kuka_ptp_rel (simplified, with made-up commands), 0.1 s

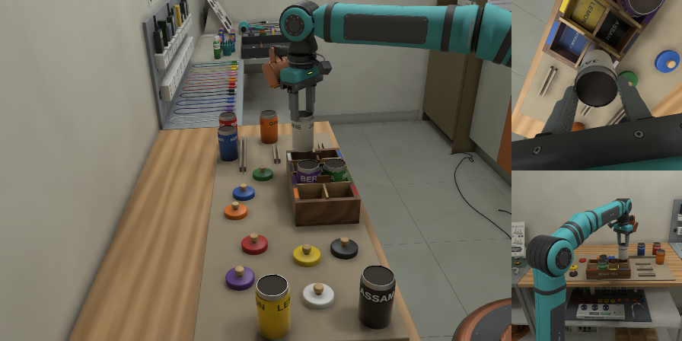R joints 9 8 81 0 91 17, 732 -112 1048, 0 -1 -100, 45 89 -1, 50. Camera 497 961 1466, 29 -84 -47, -95 -30 -5

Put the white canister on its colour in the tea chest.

PTP_REL {A1 0.00, A2 -0.06, A3 1.18, A4 0.00, A5 -1.11, A6 0.01}
GRIP(40.7)
